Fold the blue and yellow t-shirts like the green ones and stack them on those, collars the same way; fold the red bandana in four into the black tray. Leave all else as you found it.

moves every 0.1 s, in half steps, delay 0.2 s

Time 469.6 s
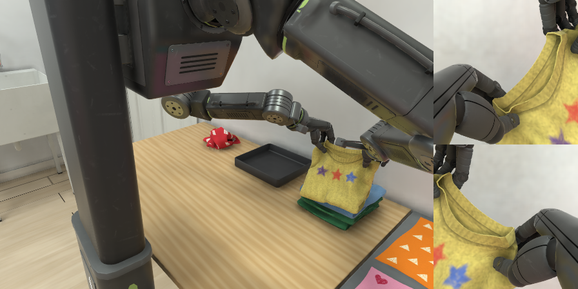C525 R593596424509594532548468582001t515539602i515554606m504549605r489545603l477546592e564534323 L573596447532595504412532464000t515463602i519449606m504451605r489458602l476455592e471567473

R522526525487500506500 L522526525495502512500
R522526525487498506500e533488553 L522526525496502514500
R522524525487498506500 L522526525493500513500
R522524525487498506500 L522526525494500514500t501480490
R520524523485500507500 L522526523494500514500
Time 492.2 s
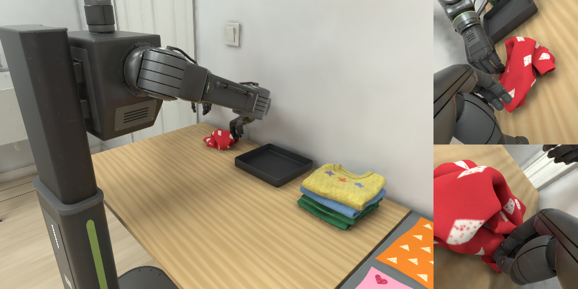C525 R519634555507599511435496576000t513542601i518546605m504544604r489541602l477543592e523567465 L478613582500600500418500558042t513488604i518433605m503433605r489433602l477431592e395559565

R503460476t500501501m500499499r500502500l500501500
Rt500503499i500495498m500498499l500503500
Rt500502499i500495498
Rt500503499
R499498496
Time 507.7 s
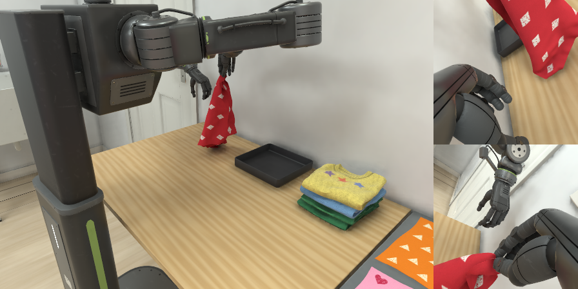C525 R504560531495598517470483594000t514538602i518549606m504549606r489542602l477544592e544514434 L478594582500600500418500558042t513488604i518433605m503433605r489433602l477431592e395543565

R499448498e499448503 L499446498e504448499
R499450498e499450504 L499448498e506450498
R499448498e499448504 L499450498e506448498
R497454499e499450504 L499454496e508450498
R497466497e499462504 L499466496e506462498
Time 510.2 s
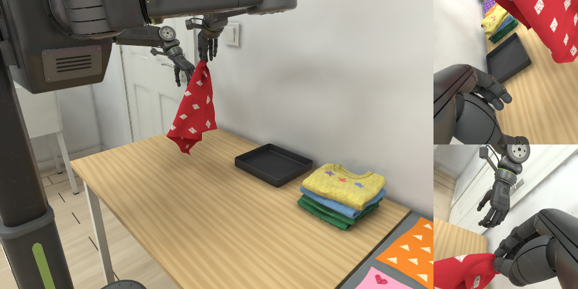C525 R489544508496598517475482595000t514538602i518549606m504549606r489542602l477544592e524496409 L466578559500600500421500562042t513488604i518433605m503433605r489433602l477431592e383525547

hold
hold
hold
hold
hold
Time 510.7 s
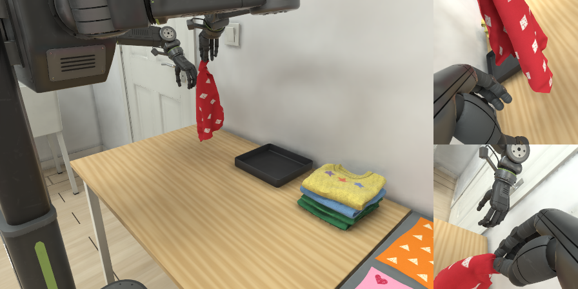C525 R489544508496598517475482595000t514538602i518549606m504549606r489542602l477544592e524496409 L465578560500600500421500562042t513488604i518433605m503433605r489433602l477431592e382524547

hold
hold
hold
hold
hold
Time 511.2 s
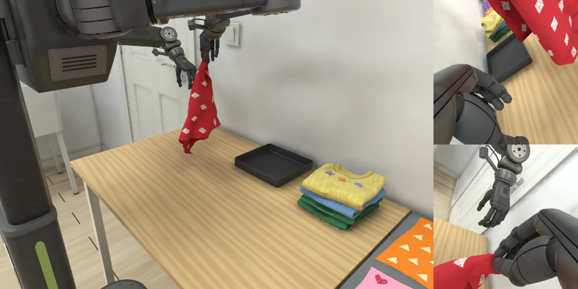C525 R489544508496598517475483595000t514538602i518549606m504549606r489542602l477544592e524496409 L466578560500600500421500562042t513488604i518433605m503433605r489433602l477431592e382524547

hold
hold
hold
hold
hold
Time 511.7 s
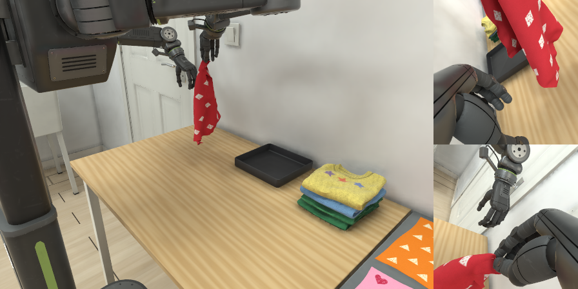C525 R490544508496598517475483595000t514538602i518549606m504549606r489542602l477544592e524496410 L466578560500600500421500562042t513488604i518433605m503433605r489433602l477431592e382524547

hold
hold
hold
hold
hold
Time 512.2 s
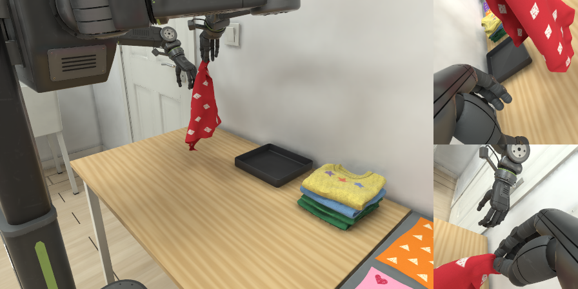C525 R490544508496598517475483595000t514538602i518549606m504549606r489542602l477544592e524496410 L466578560500600500421500562042t513488604i518433605m503433605r489433602l477431592e382524547

hold
hold
hold
hold
hold
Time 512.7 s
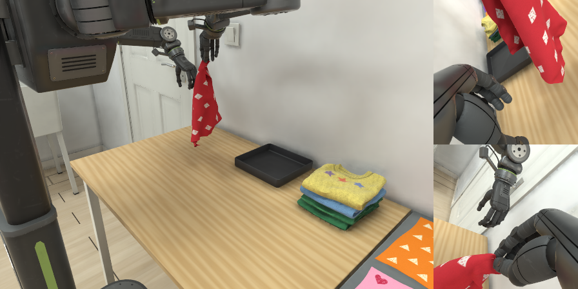C525 R490544508496598517475483595000t514538602i518549606m504549606r489542602l477544592e524496410 L466578560500600500421500562042t513488604i518433605m503433605r489433602l477431592e382524547

hold
hold
hold
hold
hold
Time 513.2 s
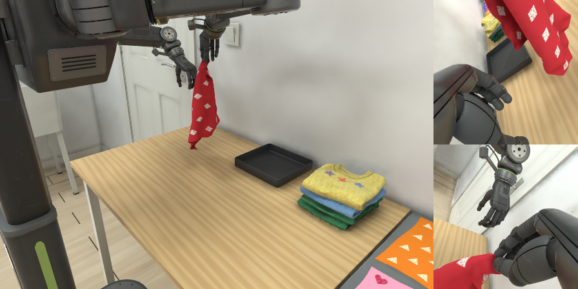C525 R490544508496598517475483595000t514538602i518549606m504549606r489542602l477544592e524496410 L466578560500600500421500562042t513488604i518433605m503433605r489433602l477431592e382524547

hold
hold
hold
hold
hold
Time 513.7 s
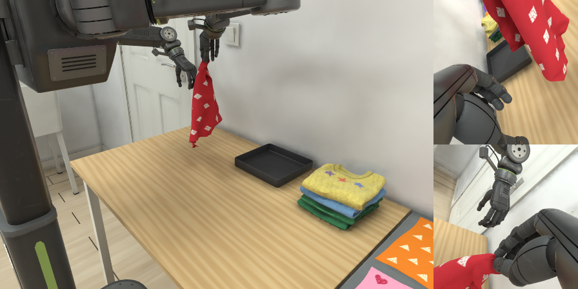C525 R490544508496598517475483595000t514538602i518549606m504549606r489542602l477544592e524496410 L466578560500600500421500562042t513488604i518433605m503433605r489433602l477431592e382524547

hold
hold
hold
hold
hold
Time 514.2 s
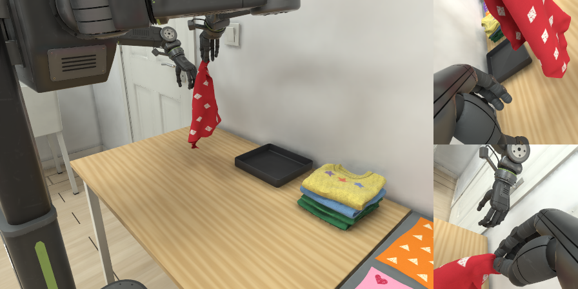C525 R490544508496598517475483595000t514538602i518549606m504549606r489542602l477544592e524496410 L466578560500600500421500562042t513488604i518433605m503433605r489433602l477431592e382524547

hold
hold
hold
hold
hold
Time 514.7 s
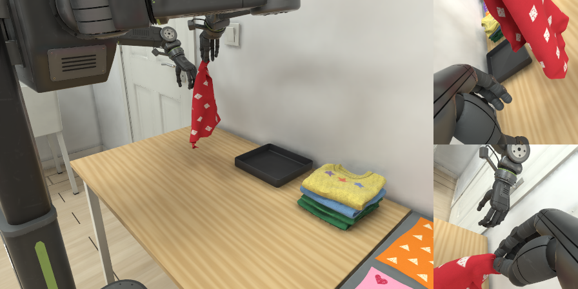C525 R490544508496598517475483595000t514538602i518549606m504549606r489542602l477544592e524496410 L466578560500600500421500562042t513488604i518433605m503433605r489433602l477431592e382524547

hold
hold
hold
hold
hold
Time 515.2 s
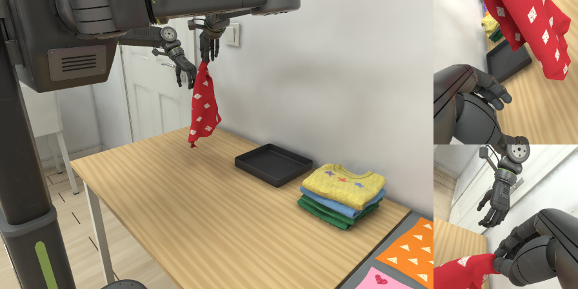C525 R490544508496598517475483595000t514538602i518549606m504549606r489542602l477544592e524496410 L466578560500600500421500562042t513488604i518433605m503433605r489433602l477431592e382524547

hold
hold
hold
hold
hold
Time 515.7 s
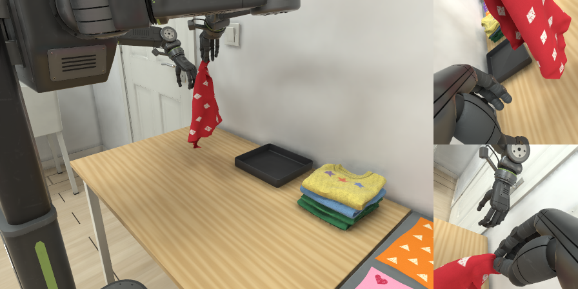C525 R490544508496598517475483595000t514538602i518549606m504549606r489542602l477544592e524496410 L466578560500600500421500562042t513488604i518433605m503433605r489433602l477431592e382524547

hold
hold
hold
hold
hold
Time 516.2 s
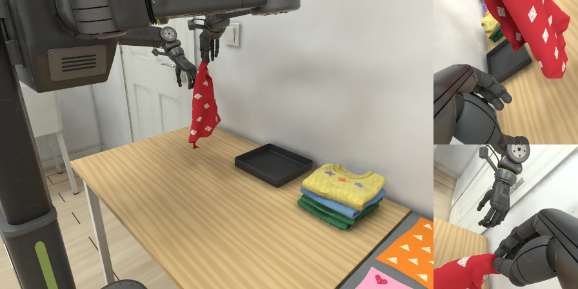C525 R490544508496598517475483595000t514538602i518549606m504549606r489542602l477544592e524496410 L466578560500600500421500562042t513488604i518433605m503433605r489433602l477431592e382524547

hold
hold
hold
hold
hold
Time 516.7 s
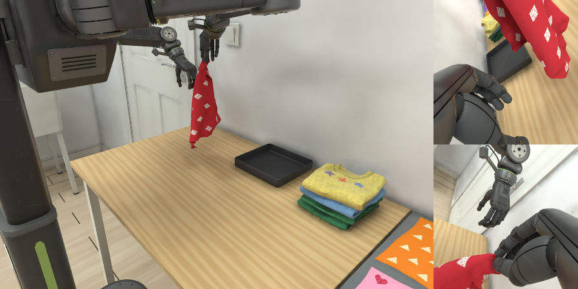C525 R490544508496598517475483595000t514538602i518549606m504549606r489542602l477544592e524496410 L466578560500600500421500562042t513488604i518433605m503433605r489433602l477431592e382524547

hold
hold
hold
hold
hold
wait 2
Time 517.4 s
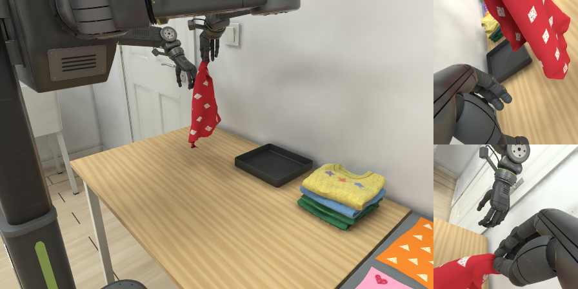C525 R490544508496598517475483595000t514538602i518549606m504549606r489542602l477544592e524496410 L466578560500600500421500562042t513488604i518433605m503433605r489433602l477431592e382524547

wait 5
L499498496l500499500
R496498495500498500500 L500500494498498501500t500501500i500499500m500499500r500499500
R496498493500496500500 L501502491494496502500
R493498492500494500500 L503506489492494500500l500499500
R491498490500492500500 L502508485488490502500m500499500r500499500
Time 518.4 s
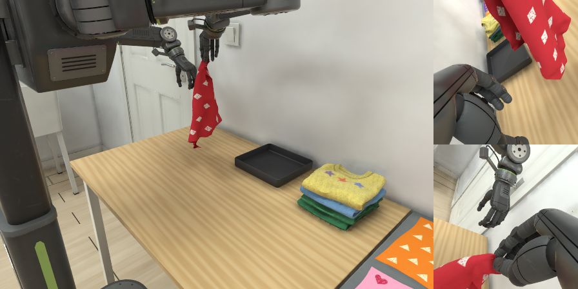C525 R489544508496598517474483595000t514538602i518549606m504549606r489542602l477544592e524496409 L466578560500600499421500561043t513489604i518433605m503433605r489433602l477431592e382524547

R490498488500488500500 L503510482486488502500t500501500i500499500m500499500l500499500
R487498485500486500500 L504514478482486503500
R486498483500484500500 L507516475480484502500t500501500m500499500r500499500l500499500
R484498482500482500500 L508518472476482503500
R483498480500480500500 L508520470474480504500t500501500i500499500m500499500r500499500l500499500
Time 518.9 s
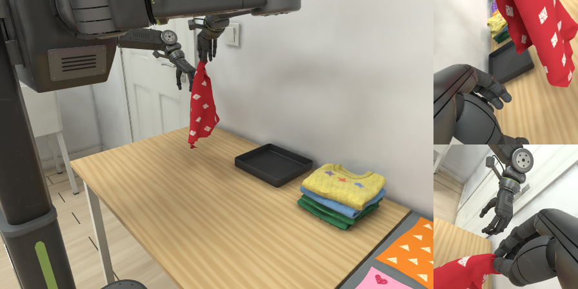C525 R488544507495598516468483593000t514538602i518549606m504549606r489542602l477544592e525496409 L467581557498599490417504555045t513490604i518432605m503432605r489432602l477430592e382526547

R481498481500478500500 L508522466472478504500r500499500
R481498479501478502500 L508522466472478504500t500501500i500499500m500499500r500499500l500499500
R479498479501476502500 L508524464470476505500
R478498477500476500500 L508526464468476504500t500501500i500499500m500499500r500499500
R478498477500476500500 L509526462468476504500
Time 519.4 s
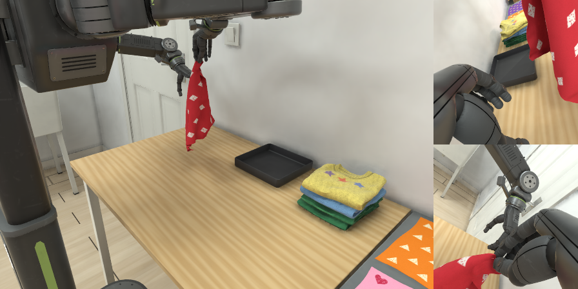C525 R484544503492598516455483588000t514538602i518549606m504549606r489542602l477544592e525498407 L469585550498596472410510542047t513491604i518431605m503431605r489430602l477428592e383530545

R478496475500474500500 L509526462468476504500t500501500i500499500m500499500r500499500l500499500
R478498475500474500500e500510500 L509526462468476506500t500501500
R478498477500476500500e501508497 L508526464468476506500t500501500i500499500m500499500r500499500
R481498479500478500500e500504500 L508524464470476505500t500501500m500499500
R481498479500478500500e499508504 L506524467472478504500t500501500i500499500m500499500r500499500l500499500
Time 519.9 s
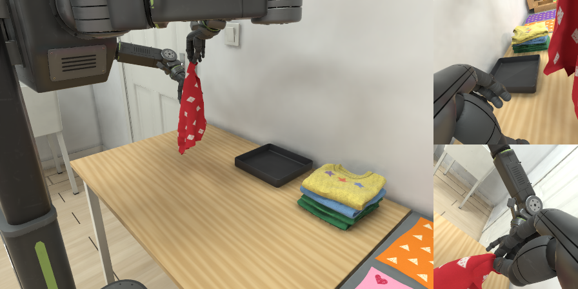C525 R480544499490598514441483579000t514538602i518549606m504549606r489542602l477544592e525500406 L471590543501588452404514524049t513492604i518430605m503430605r489429602l477427592e383536543

R481498481500480500500 L507522469474478504500t500501500m500499500
R484498482498480501500 L506522471476480503500t500501500i500499500m500499500r500499500
R485498484498482501500 L504520474478482503500t500501500
R487498485500484500500 L505516475480484502500t500501500i500499500m500499500r500499500
R488498487500488500500 L504514478484488503500t500501500
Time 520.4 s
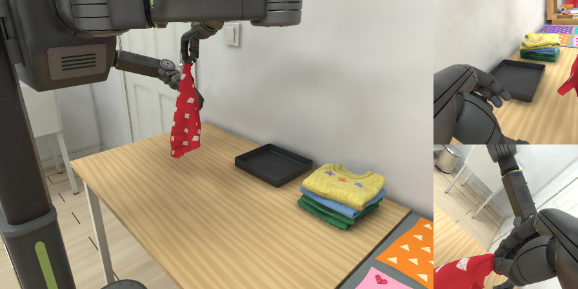C525 R477544496488599512431483570000t514538602i518549606m504549606r489542602l477544592e525501406 L472594536506577437401514507051t512493605i518429605m503428605r489428602l476426592e382540540

R490498488500490500500 L503510482486490502500t500501500i500499500m500499500r500499500l501500500
L502508487490492501500t500501500r500499500
R494500494500494500500 L501504491
L500502494
hold
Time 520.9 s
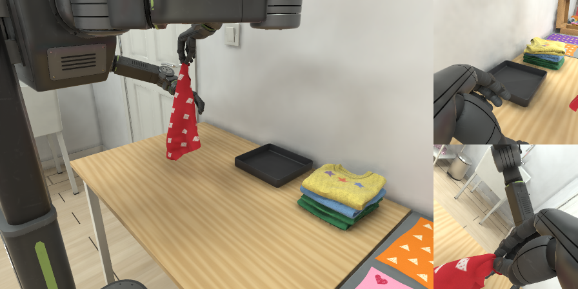C525 R475543494487599511425483564000t514538602i518549606m504549606r489542602l477544592e525502406 L473597533510571430401512498054t512494605i518428605m503427605r489427602l477426592e382544538

Ll500499500
R499498498
hold
hold
hold
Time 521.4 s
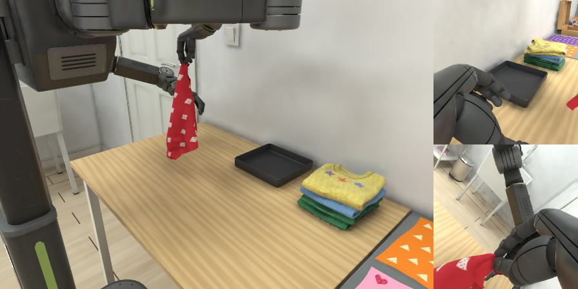C525 R475543494487599511425483563000t514538602i518549606m504549606r489542602l477544592e525503406 L473597532511570430401512497054t512494605i518428605m503427605r489427602l477425591e381544538

hold
hold
hold
hold
hold
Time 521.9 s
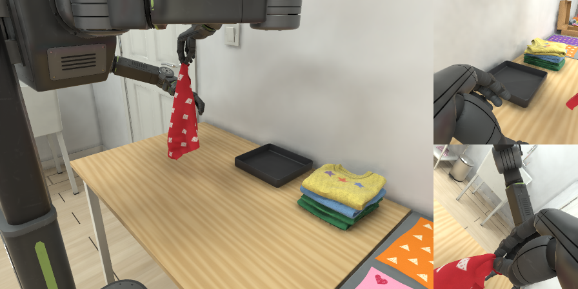C525 R475543494487599511425483563000t514538602i518549606m504549606r489542602l477544592e525503406 L473597532511570430401512497054t512494605i518428605m503427605r489427602l477425592e381544538

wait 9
L496498495500498500500l500501500
L498498492500494500500r500501500l500502500
L496500487500488500500t500494500i499503500m500501500
L495500483500482500500t500498500i500502500m500502500r500502500l500502500
L493502477500476500500t500494500i500503500e462496506
L492502473500472500500t501488499i500507500m500505500r500502500
L491502469498468501500t500498500i500501500m500501500
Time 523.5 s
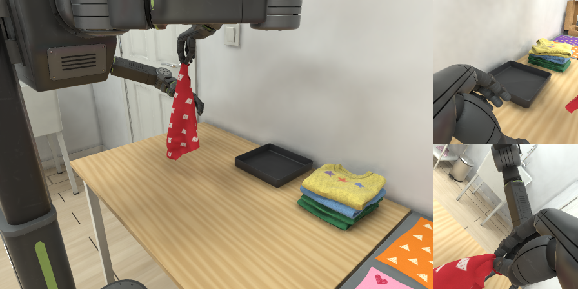C525 R475543494487599511425483563000t514538602i518549606m504549606r489542602l477544592e525503406 L473597531516570430401512490049t513491605i518429605m503428605r489428602l477427592e378544538

L490502468498466501500t500502500i500501500m500502500r500502500l500501500
L489502466500464500500i500498500
L492500467499466498500t500503500i500501500m500502500r500502500l500502500
L492500469499470498500i500501500
L492500473499474498500t500499500m500502500r500502500l499502500
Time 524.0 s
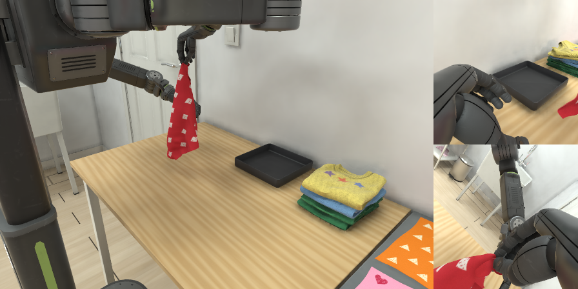C525 R475543494487599511425483563000t514538602i518549606m504549606r489542602l477544592e525503406 L472598525530570436406512469044t513489605i518432605m503431605r489430602l477429592e370542539

L493500477499480498500t500495500i500502500m500501500
L495498485499486498500t500499500i500501500
L496498489500492500500
L498498494
hold
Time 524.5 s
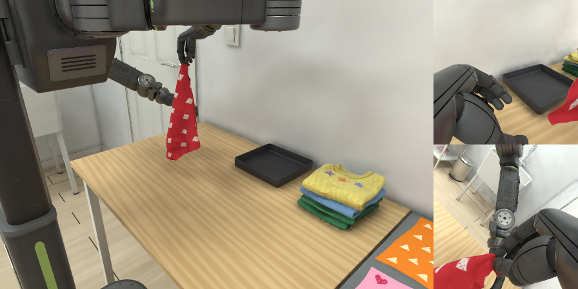C525 R475543494487599511425483563000t514538602i518549606m504549606r489542602l477544592e525503406 L471599521540570441412512455041t513487605i518434605m503433605r489432602l476431592e367537542

hold
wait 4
L501498496l500501500
L500494487497496499500t500499500m500501500r500501500
L500490479496494499500t500499500m500500501r500502500
L497488471494490500500t500495500i500503500m500501500
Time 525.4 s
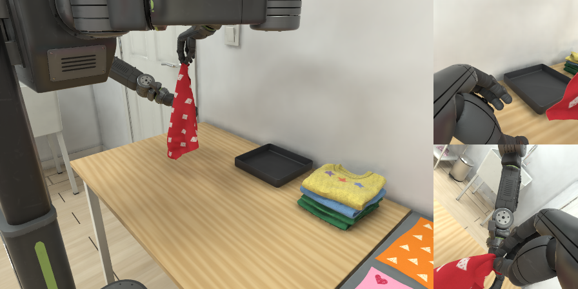C525 R475543494487599511425483563000t514538602i518549606m504549606r489542602l477544592e525503406 L471599521541570441412512454042t513488604i518434605m503433605r489432602l476431592e368535543

L497488470494488500500t500499500i500502500m500502500l500501500
L499488471494488500500t500495499i500503499r500501500
L499490471494490500500t500501500i500499500
L503492470494492502500i500499500
L508494470
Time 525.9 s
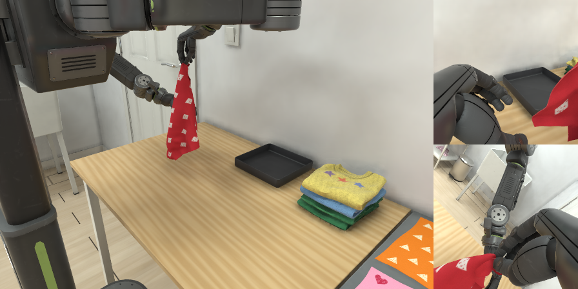C525 R475543494487599511425483563000t514538602i518549606m504549606r489542602l477544592e525503406 L471597517545567441415511448037t513485604i518436605m503435605r489434602l476433592e372529546

L513496469
L515498468500500500500
L518498469
L518498469
L512498477
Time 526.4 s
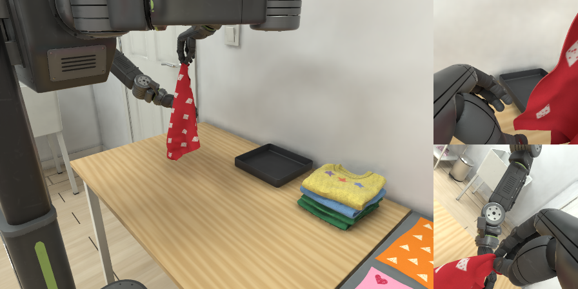C525 R475543494487599511425483563000t514538602i518549606m504549606r489542602l477544592e525503406 L473596511547566441417509444038t512486604i518435605m503435605r489435602l476433592e377526547

hold
hold
hold
hold
Lt500499500i500501500r500503500l501503500
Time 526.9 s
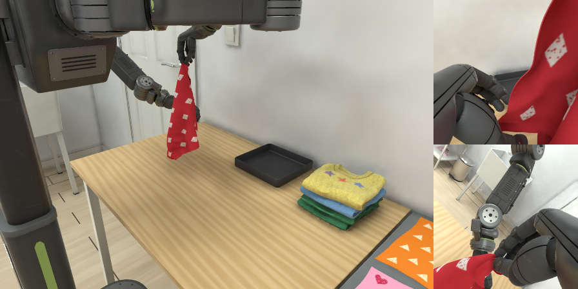C525 R475543494487599511425483563000t514538602i518549606m504549606r489542602l477544592e525503406 L475596507547566441417509445038t512486604i518435605m503435605r489435602l476433592e381526547

Lt501492499i500504500m500502500
Lt500498500i500502500r500502500
Lt500494499i500503499r500501500
Lt501486497i500508499m500505499l500501500
Lt500501500i500501500m500501500
Lt500504501m500501500r500504500l500504500
Lt500500501i500501500m500502500
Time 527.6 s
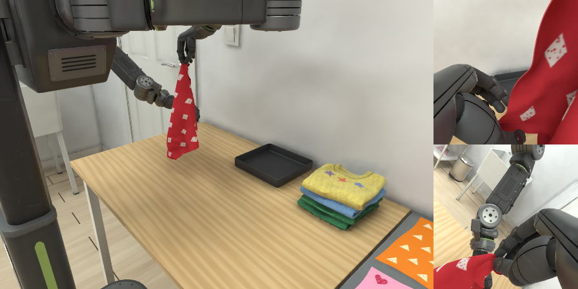C525 R475543494487599511425483563000t514538602i518549606m504549606r489542602l477544592e525503406 L475596507547566441417509445027t513478604i518440605m503438605r489437602l477436592e381526547

L501500497t500501501i500501500m500502500r500502500l500502500
Lt500497500i500504500m500505500r500504500l500504500
Li500500501m500500501
Lt500489497i500505499m500502499
Lt499499500i500501500m500502500
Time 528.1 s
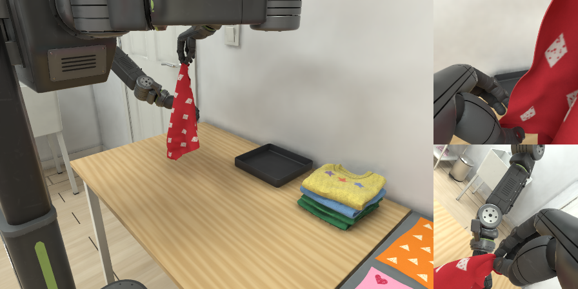C525 R475543494487599511425483563000t514538602i518549606m504549606r489542602l477544592e525503406 L475596507547566441417509445023t513478604i518442605m504441605r489441602l477440592e382526547

Lt500495499i500504499m500503499
Lt501489496i500507498m500505499
Lt500501500i500500501m499500500
Lt500496499i500502500m500501500r500503500l500503500
L499498496t499508503i500497501m500500501r500502500l500502500
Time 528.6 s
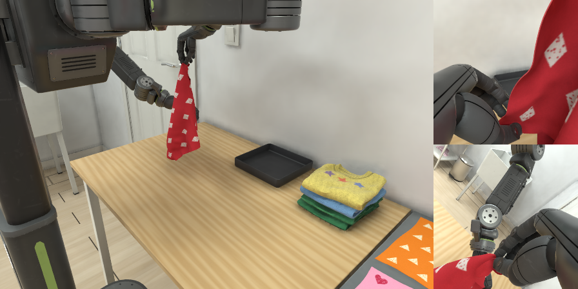C525 R475543494487599511425483563000t514538602i518549606m504549606r489542602l477544592e525503406 L475596507547566441417509445012t513471603i518447604m504445604r489444602l477443592e382526547

Lt500501501i500501500r500503500l500503500
Lt501491497i500506498m500503499
Lt500501500i500499500m500501500
Lt501493498i500503499m500502499
Lt499506503i500498502m500500501r500502500l500502500
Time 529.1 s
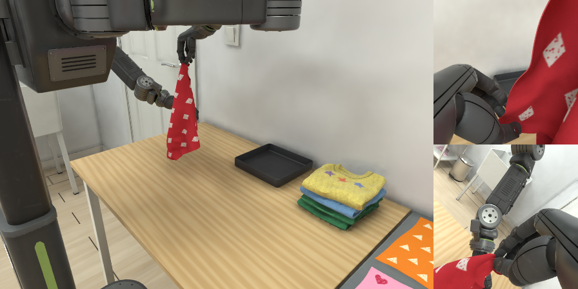C525 R475543494487599511425483563000t514538602i518549606m504549606r489542602l477544592e525503406 L475596507547566441417509445010t513470603i518449605m503447605r489447602l477446592e382526547

Lt500502502i500502501m500504501r500503500l500503500
Lt500505502i500498501m500499501
Lt501491497i500505498m500504499
Lt500499500i500502500m500503500r500502500l500502500
L499498498t499497500i500504500m500505500r500505500l500505500
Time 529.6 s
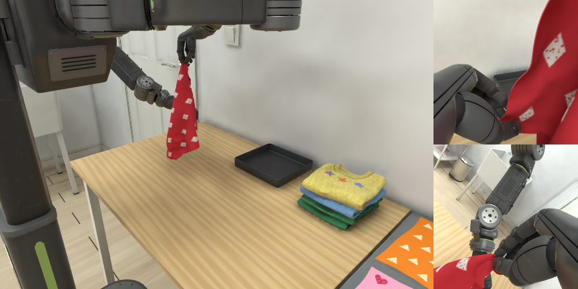C525 R475543494487599511425483563000t514538602i518549606m504549606r489542602l477544592e525503406 L476596507547566441417509445008t513470604i518450605m503449606r489450602l477448592e382526547

Lt499501502m500504500
Lt500498501i500504500m500505500r500505500l500505500
Lt500497500i500504500m500505500r500505500l500505500
Lt500495500i500504500m500505500r500505500l500505500
Lt500494499i500505499m500506499r500505500l500505500
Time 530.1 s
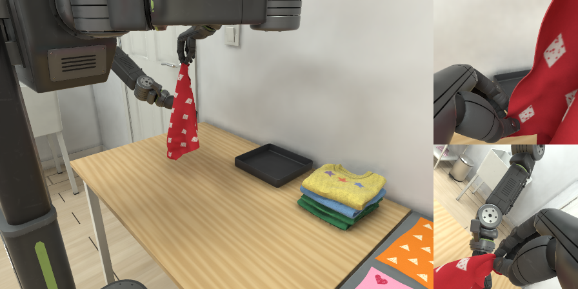C525 R475543494487599511425483563000t514538602i518549606m504549606r489542602l477544592e525503406 L476596507547566441417509445000t513467605i518454605m503455605r489455602l477454592e382526547

Lt500493499i500506499m500506499r500504500
Lt500496499
Li499506498
Lt501484495i499507498m501506497
Lt502473489i498511495m502508495
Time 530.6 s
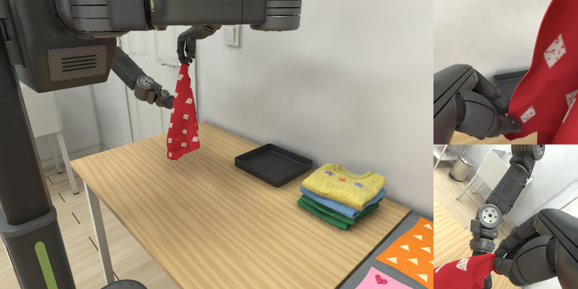C525 R475543494487599511425483563000t514538602i518549606m504549606r489542602l477544592e525503406 L476596507547566441417509445000t513468606i519457606m503458607r489462602l477460592e382526547

Lt503467484i498515493m502510494
Lt503467485
hold
Lt503469485m502507496
hold
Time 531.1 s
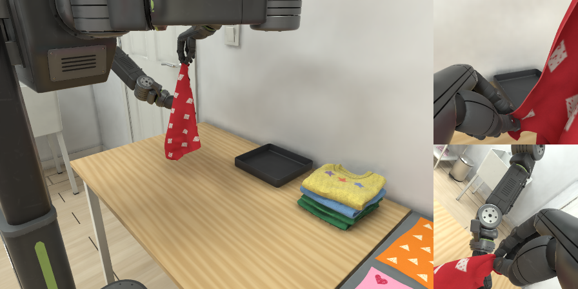C525 R475543494487599511425483563000t514538602i518549606m504549606r489542602l477544592e525503406 L476596507547566441417509445000t513466606i517457606m502462605r489462602l477460592e382526547

Lt503470485
hold
hold
hold
hold
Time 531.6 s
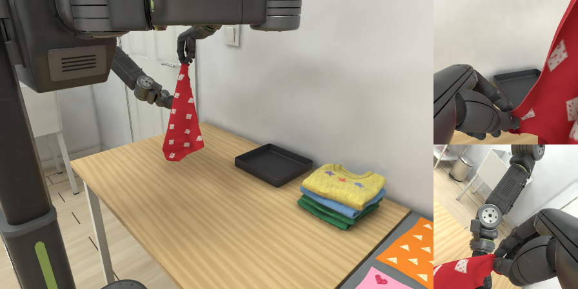C525 R475543494487599511425483563000t514538602i518549606m504549606r489542602l477544592e525503406 L476596507547566441417509445000t513464605i517455606m502463605r489462602l477460592e382526547

hold
hold
hold
hold
hold
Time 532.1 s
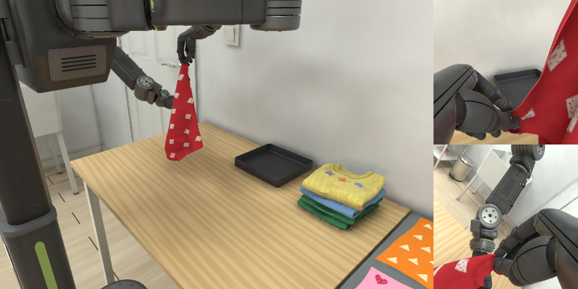C525 R475543494487599511425483563000t514538602i518549606m504549606r489542602l477544592e525503406 L476596507547566441417509445000t513464605i517455606m502463605r489462602l477460592e382526547

hold
hold
hold
hold
hold
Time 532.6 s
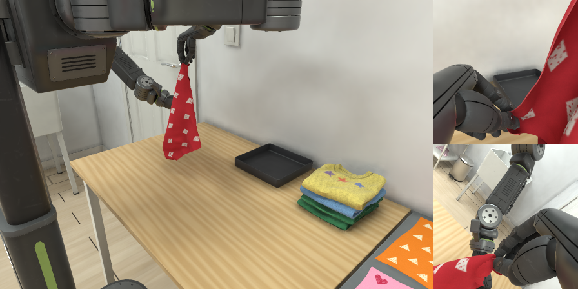C525 R475543494487599511425483563000t514538602i518549606m504549606r489542602l477544592e525503406 L476596507547566441417509445000t513464605i517455606m502463605r489462602l477460592e382526547

hold
hold
L497496499
R501500496501502502500 L496490501503500501500
R503502495 L492482502504500501500
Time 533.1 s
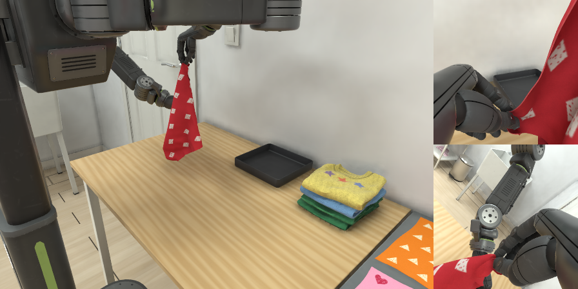C525 R475543494487599511425483563000t514538602i518549606m504549606r489542602l477544592e525503406 L476596507547566441417509445000t513464605i517455606m502463605r489462602l477460592e382526547

R504504492503504501500 L489474505507498502500
R507506489503506501500 L483464507507498502500
R509508489503508503500 L480454510509498503500
R512510486505510503500 L476446512511498503500
R514512485506510505500 L473438515514498504500
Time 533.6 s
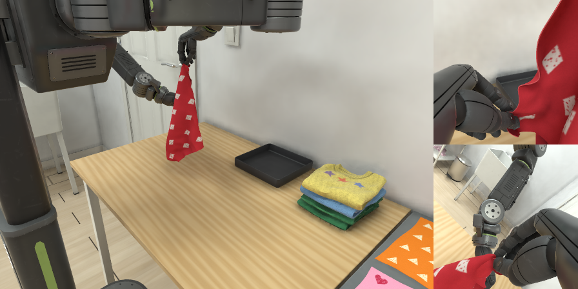C525 R476544493486598512426482565000t514538602i518549606m504549606r489542602l477544592e525504405 L474592508547568444418510444000t513464605i517455606m502463605r489462602l477460592e382522548

R516514483506512505500 L470430518516498504500
R517516482506512505500 L468424518516498505500
R519516481506514505500 L466420519518498505500
R519518481506512505500 L466416519518498505500
R521518481506514505500e500510465 L465416521518498505500e473398494
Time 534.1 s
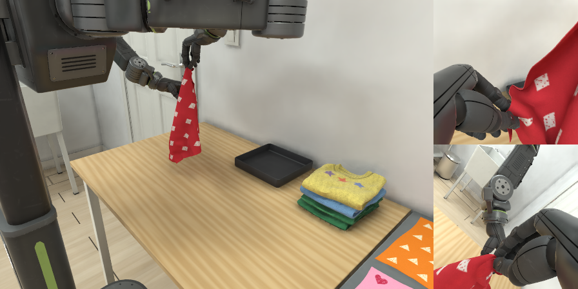C525 R479547490484597516431477569000t514538602i518549606m504549606r489542602l477544592e526506398 L469581512546574451418514444000t513464605i517455606m502463605r489462602l477460592e378508550

R519516481506512505500e498506467 L470430518516498504500
R514512485504510505500m500492496 L481454512
hold
L496490501
hold
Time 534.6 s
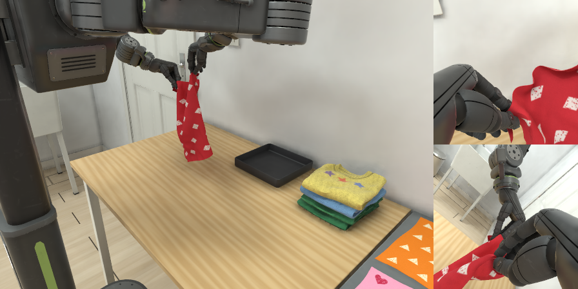C525 R483550487483596521438473574000t514538602i518549606m504549606r489542602l477544592e525508391 L463566516545580460419518444000t513464605i517455606m503463604r489462602l477460592e372492550

hold
hold
hold
Rm500497499l500499500
hold
